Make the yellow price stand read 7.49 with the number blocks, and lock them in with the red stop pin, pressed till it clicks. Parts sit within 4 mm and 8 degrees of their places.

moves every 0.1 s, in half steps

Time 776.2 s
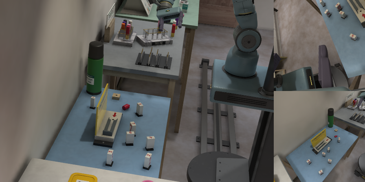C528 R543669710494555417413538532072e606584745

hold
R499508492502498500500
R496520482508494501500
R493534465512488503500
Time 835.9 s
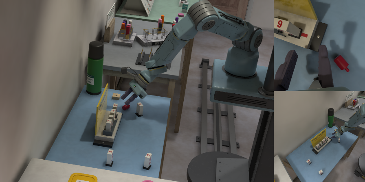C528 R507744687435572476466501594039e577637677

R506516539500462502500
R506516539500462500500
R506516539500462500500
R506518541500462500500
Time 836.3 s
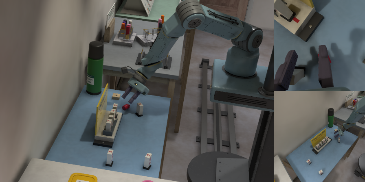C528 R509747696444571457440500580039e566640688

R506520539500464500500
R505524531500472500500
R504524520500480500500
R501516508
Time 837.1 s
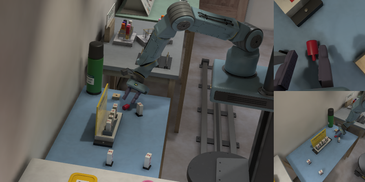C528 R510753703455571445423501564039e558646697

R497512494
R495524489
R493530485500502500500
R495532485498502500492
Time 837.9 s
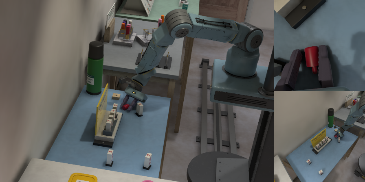C528 R509761699455570445424501565031e557653695

hold
hold
R500500500500502500481
hold
hold
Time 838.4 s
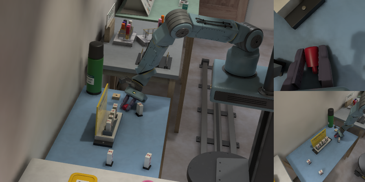C528 R509761699454570446424501565023e557653695

hold
hold
hold
hold
hold
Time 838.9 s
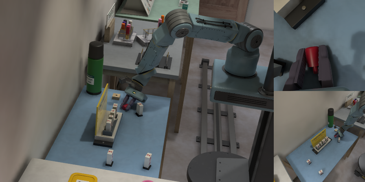C528 R509761699454570446424501565021e557653695

R502488498500498500500
R505472490500494500500
R511458471500486500500
R519454452502476500500
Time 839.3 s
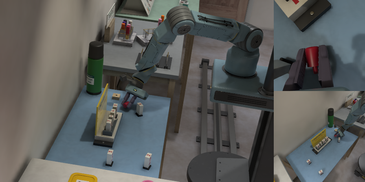C528 R510755696457570443421501561021e559648694

R524462438502470500500
R527472432500466500500
R527484432498466500500
R528492434500466500500
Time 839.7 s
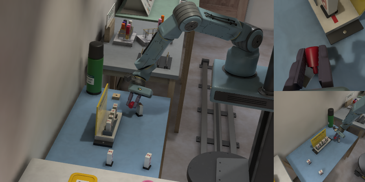C528 R516749682472570435409501540021e564643689

R529498432500466500500
R529502432500466500500
R526510434500468500500
R526516434500468500500
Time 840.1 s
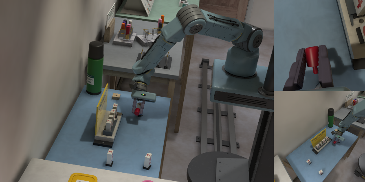C528 R521749669487570430402501519021e567645683

R526530436500466500500
R526540442498470500500
R518538460498480500500
R508528483500490500500
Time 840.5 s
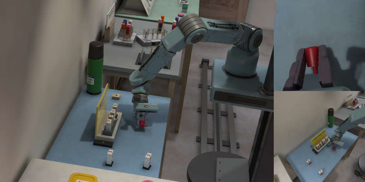C528 R527756656504570428400501496021e568653678

R502514496
hold
hold
hold
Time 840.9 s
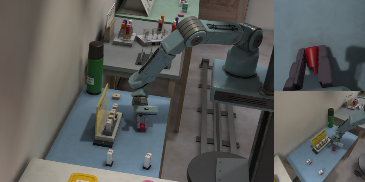C528 R527759654505570429400501493021e568654678

R498504500
R498508500
R500510500
R500508500
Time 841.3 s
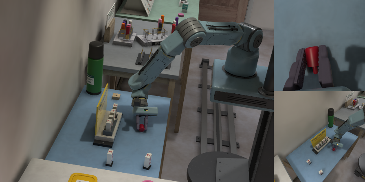C528 R527760654505570429400501493021e567656678

R500506500
hold
hold
R500502502500500500510
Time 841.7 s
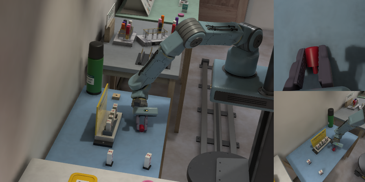C528 R527761654505570429400501493021e567656678

R500502502500500500509
hold
hold
hold
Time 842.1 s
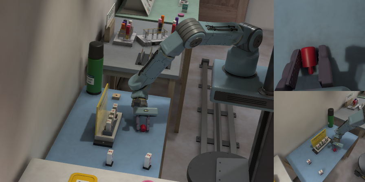C528 R527761655505570429400501493030e567656678

hold
hold
hold
hold
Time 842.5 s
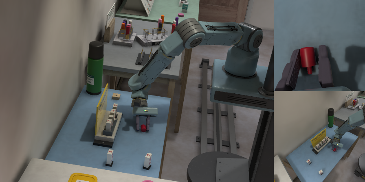C528 R527761655505570429400501493030e567656678

R496498500
R494494503
R495484512
R498476520502500500500
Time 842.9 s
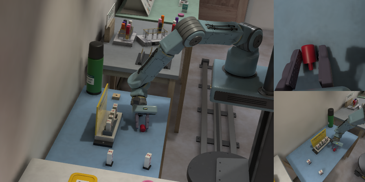C528 R526759656505570429400501493030e567655679

R498470524510500501500e515472493
R498468520520500500500e530470477
R500478504530500501500
R501492494536500503509
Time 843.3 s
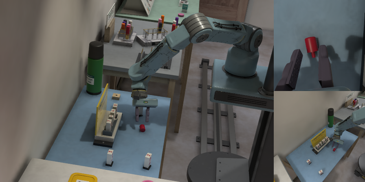C528 R526753659505581442400501493030e572649675

R501500488538500504500
R499500486538500504500
R499500486538500502500
R501500486540500502500
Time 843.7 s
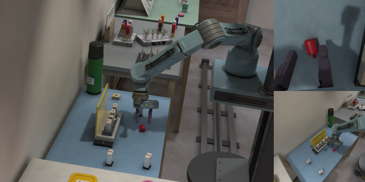C528 R526753657504595468400502493039e583650664

R501498486540500504500
R501498486538502504500
R501498488538502504500
R501498488540500502500
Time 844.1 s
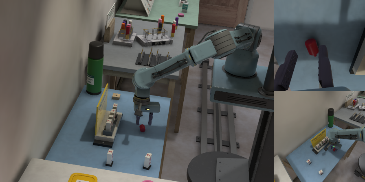C528 R526753654501600497400501494039e593656656

R501496486538500502500
R499496488538500504500
R501496488538500504500
R501496486540500502500
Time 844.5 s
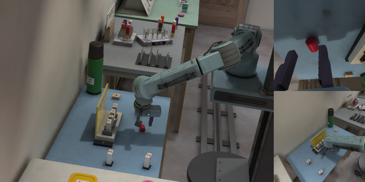C528 R526752651500597526400501493039e599666651

R501498486540500502500
R501500488538500504500
R501508492528500503500
R500514496518500502500
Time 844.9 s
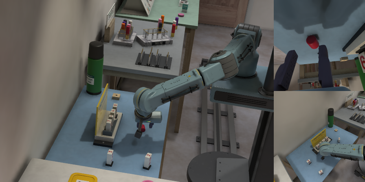C528 R526753649498587549400501493039e599676650

R500512498510500501500
R500504498
hold
hold
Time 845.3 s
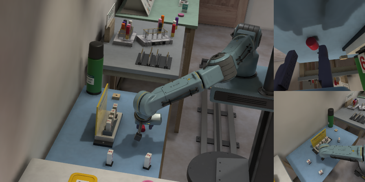C528 R526753649497586551400501493039e598679650

R501512510
R502522524
R503528532
R503530532500500500492
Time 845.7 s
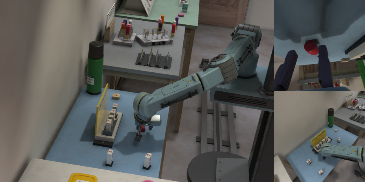C528 R527758654497586551400501493039e599680650

R504524524
R504516516
R503508508
hold
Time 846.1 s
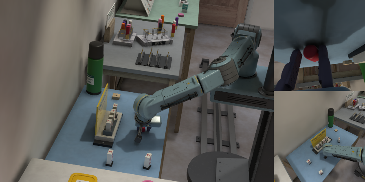C528 R528761657497586551400501493031e600682649

hold
hold
hold
hold
